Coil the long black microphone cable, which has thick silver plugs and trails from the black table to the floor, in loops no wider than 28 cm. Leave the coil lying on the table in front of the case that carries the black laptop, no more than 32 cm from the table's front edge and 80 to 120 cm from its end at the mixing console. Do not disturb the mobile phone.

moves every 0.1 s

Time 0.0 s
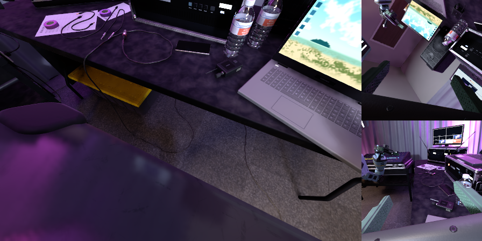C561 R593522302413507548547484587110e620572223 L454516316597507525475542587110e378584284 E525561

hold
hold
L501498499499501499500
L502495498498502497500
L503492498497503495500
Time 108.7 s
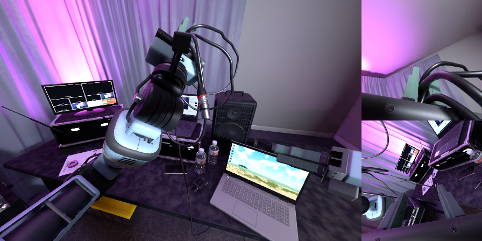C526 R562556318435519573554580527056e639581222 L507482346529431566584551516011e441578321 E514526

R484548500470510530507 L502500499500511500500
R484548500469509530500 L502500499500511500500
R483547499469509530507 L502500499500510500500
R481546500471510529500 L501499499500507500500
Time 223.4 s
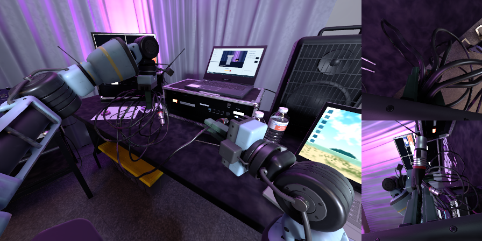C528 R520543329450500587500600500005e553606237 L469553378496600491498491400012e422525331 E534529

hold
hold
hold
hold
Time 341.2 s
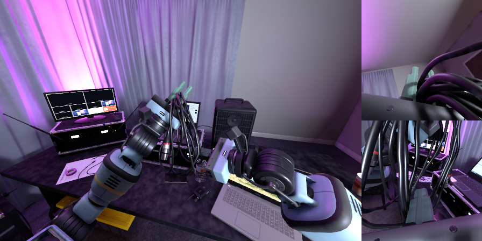C523 R510563341424521561554467578000e607590269 L508514357562430536578551464015e426604306 E514523

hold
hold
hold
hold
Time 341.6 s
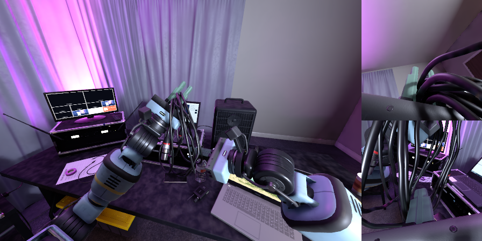C523 R510563341424521561554467578000e607590269 L508514357562430536578551464015e426604306 E514523

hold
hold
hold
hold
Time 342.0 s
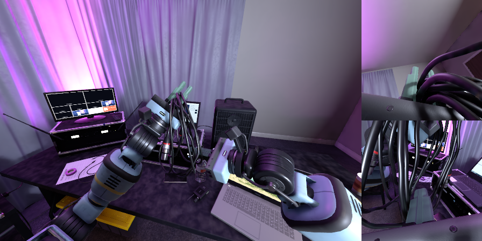C523 R510563341424521561554467578000e607590269 L508514357562430536578551464015e426604306 E514523

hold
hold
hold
R514499500
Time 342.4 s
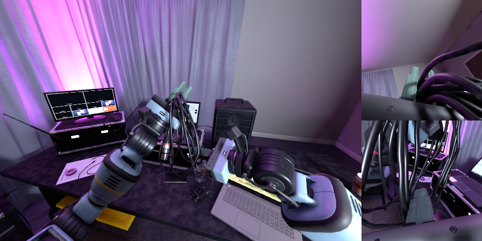C523 R510563341424521561554467578000e607590269 L508514357562430536578551464015e426604306 E514523

R529497501
R535496500
R535496497
R536494490
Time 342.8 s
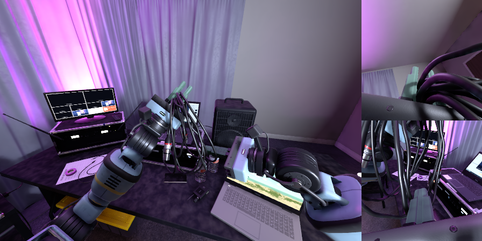C523 R524561340424520562554467578000e616587262 L508513357562430536578551464015e426604306 E514523

R537493483
R538492479 L500499500
R539491479500500499510
R540490479500500499509 L500499500
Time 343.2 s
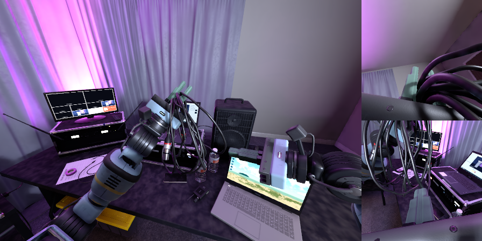C523 R541558332424521562554467577005e628584248 L508513357562430536578551464015e426604307 E514523

R540491478500499500528
R543490476e523487458
R543489477
R527492485
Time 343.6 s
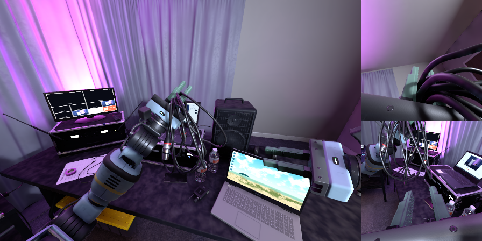C523 R560553322424521561554467578033e638578230 L508513357562430536578551464015e426604307 E514523

R508497496500500500500
hold
hold
hold
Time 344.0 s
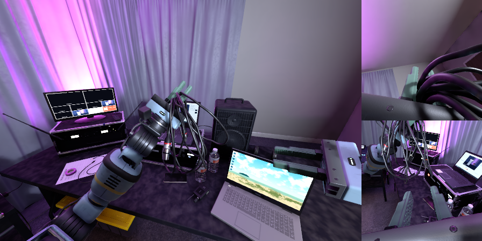C523 R562552321424521561554467578033e639577228 L508513357562430536578551464015e426604306 E514523

R500500499
hold
hold
hold
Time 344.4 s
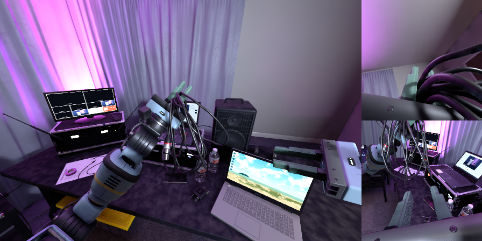C523 R562552321424521561554467578033e639577228 L508513357562430536578551464015e426604306 E514523

hold
hold
hold
hold
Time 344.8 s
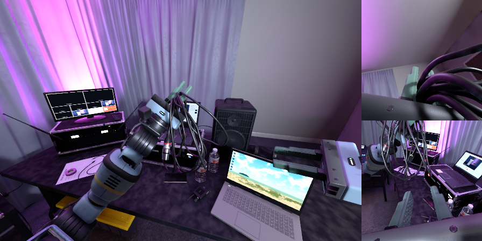C523 R562552321424521561554467578033e639578228 L508513357562430536578551464015e426604306 E514523

hold
hold
hold
hold
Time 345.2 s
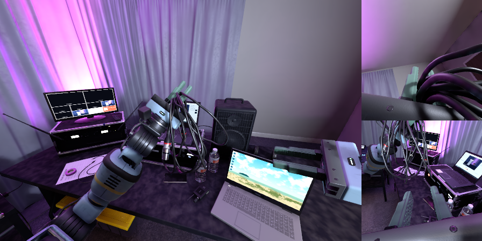C523 R562552321424521561554467578033e639578228 L508513357562430536578551464015e426604306 E514523

hold
hold
hold
R489500505499499502508 L487497507497494504500
R478499510499499505516 L474495513495488509500
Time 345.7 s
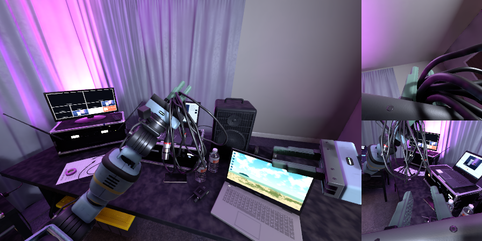C523 R560552321423520561554468578037e638578230 L506513358562432540578552466014e423602307 E514523

R472497512499499506500 L468495516494486510500
R472497511498499505507 L469495516494485510500
R474498510498499505500 L471495516494485510500
R475498510499498506508 L471495516494485510500
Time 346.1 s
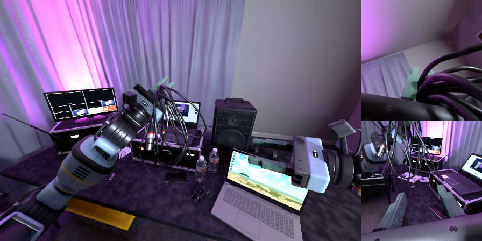C523 R548551327421515559555474580056e633581241 L492511365560446559576561479014e404589308 E514523

R474498511498498506500 L469496516493485510500
R474498511498499505508 L468495515493485510500
R474498511499499505500 L467496515494486510500
R475498511498499506508 L468497515493487511500
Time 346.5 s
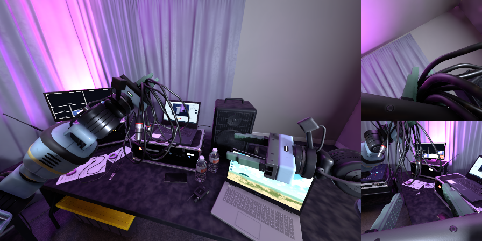C523 R537551332418510557554481582072e627584251 L477509372552460576570570489013e390574305 E514523

R475498511498499506500 L467500515491488511500
R474497510499498506507 L465502515489490512500
R474498511499498505500 L464505515488492512500
R474498511498499505508 L462505514488493512500
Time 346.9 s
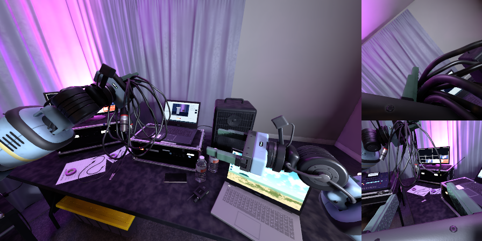C523 R525550337416504554553487584087e618587260 L461510379544481588559580488013e380561299 E514523

R474498511498499506500 L462506513487493512500
R475497511498499506508 L462505513487493512500
R475498511498499506500 L462506513486493512500
R475498511499499505507 L462506513486493512500
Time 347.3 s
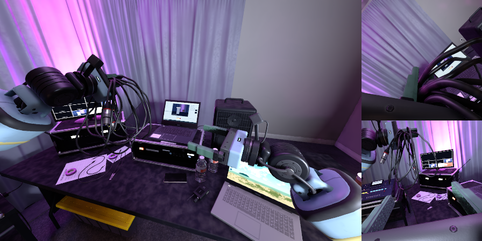C523 R514549342415498553553495585103e609589268 L444513384535505593546586478013e375553294 E514523

R475498511498498505500 L462506513487493512500
R476497510498498505500 L465506511488494512500
R485499506 L478504506492496507500
R496500502500500501500
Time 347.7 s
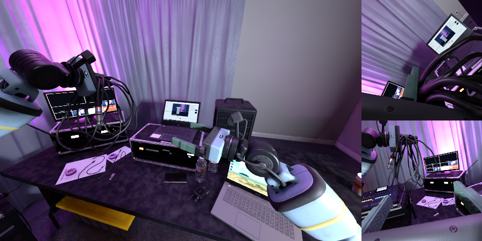C523 R504548346414494551551500586110e600591273 L430515389525525594535588467013e375550294 E514523

hold
L502499499498500501500
hold
hold
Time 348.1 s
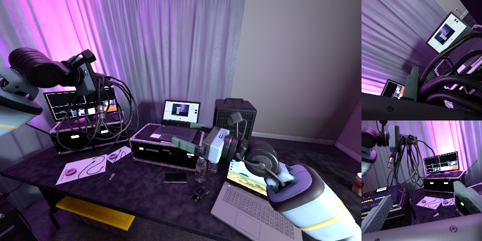C523 R504548346414493551551500586110e600591273 L430515389524526593535588467013e375549294 E514523

L500500500
hold
hold
hold
